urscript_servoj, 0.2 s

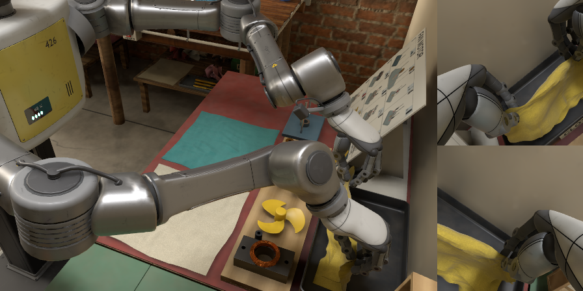R joints 84 35 -81 72 59 -57 65, 852 -83 90, 4 5 -100, 100 3 4, 0, tips 18 46 132, 25 60 135, 6 61 135, -11 56 131. L joints 82 42 -75 84 58 -61 61, 814 90 118, 3 -6 -100, -99 14 -4, 0, tips 18 -46 132, 25 -62 135, 7 -63 134, -11 -58 131. Torso joints 562. Base. Camera 786 -561 677, -30 72 -63, 92 39 1
servoj([1.4669, 0.6164, -1.4068, 1.2651, 1.0215, -1.0017, 1.1315]) # right
rq_move(255) # right
set_thumb([0.018, 0.046, 0.132]) # right
set_index([0.025, 0.060, 0.135]) # right
set_middle([0.006, 0.061, 0.135]) # right
set_ring([-0.011, 0.056, 0.131]) # right
servoj([1.4342, 0.7249, -1.3063, 1.4706, 1.0193, -1.0709, 1.0689]) # left
rq_move(255) # left
set_thumb([0.018, -0.046, 0.132]) # left
set_index([0.025, -0.062, 0.135]) # left
set_middle([0.007, -0.063, 0.134]) # left
set_ring([-0.011, -0.058, 0.131]) # left
set_torso([0.562])
set_base([0.000, 0.000, 0.0000])

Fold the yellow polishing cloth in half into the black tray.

set_thumb([0.019, 0.060, 0.126]) # right
set_index([0.023, 0.049, 0.130]) # right
set_middle([0.006, 0.054, 0.132]) # right
servoj([1.4331, 0.7273, -1.3053, 1.4783, 1.0201, -1.0749, 1.0718]) # left
set_thumb([0.019, -0.060, 0.126]) # left
set_index([0.023, -0.050, 0.131]) # left
set_middle([0.006, -0.058, 0.132]) # left
set_ring([-0.011, -0.057, 0.131]) # left
